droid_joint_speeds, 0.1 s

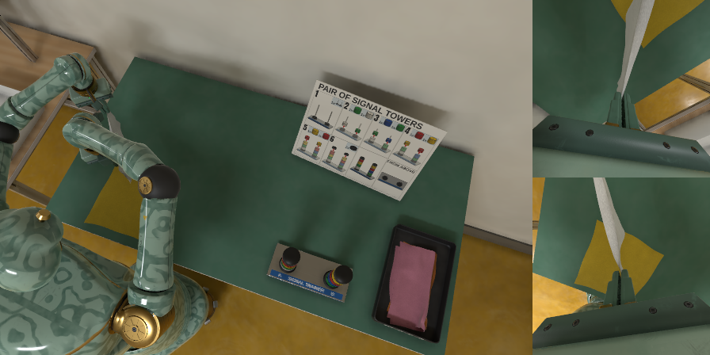R joints 129 -9 -105 81 147 -92 65, 430 116 999, 1 -1 -100, 71 -71 2, 2. L joints 95 38 -64 82 138 -144 -37, 578 258 996, -1 0 -100, -70 71 1, 2. Torso joints 251. Base. Camera 223 -487 2005, 32 14 -94, 40 -92 0

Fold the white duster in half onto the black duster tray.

[0.02, 0.04, 0.01, 0.07, -0.01, 0.02, 0.02, 0.97, 0.02, 0.00, -0.03, 0.04, 0.02, 0.00, 0.04, 0.96, 0.000, 0.014, -0.273, -0.08]
